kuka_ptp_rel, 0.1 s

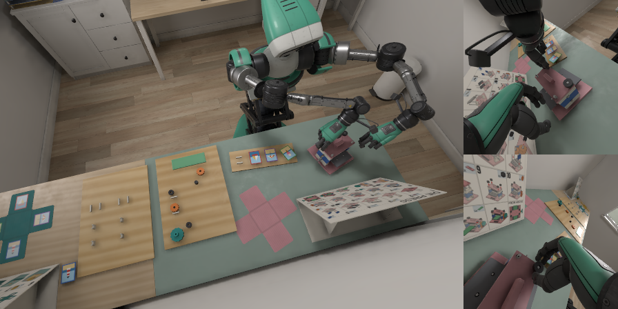R joints 124 -13 -101 60 90 -115 135, 522 76 124, 0 0 -100, 33 -94 1, 23, tips 15 27 123, 24 65 124, 5 66 124, -10 43 56, -22 42 51. L joints 127 53 -107 76 136 -80 -64, 564 246 148, 0 1 -100, -11 99 1, 34, tips 16 -22 124, 24 -71 125, 6 -72 125, -10 -41 67, -21 -39 60. Torso joints 174. Base. Camera 886 -415 1021, -43 7 -90, 24 97 -4

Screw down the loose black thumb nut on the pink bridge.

R: PTP_REL {A1 0.15, A2 4.50, A3 1.72, A4 8.24, A5 -4.40, A6 3.88, A7 -6.86}
R: GRIP(22.7)
L: PTP_REL {A1 0.15, A2 -0.05, A3 0.03, A4 0.09, A5 -0.04, A6 -0.02, A7 0.18}
L: GRIP(34.3)
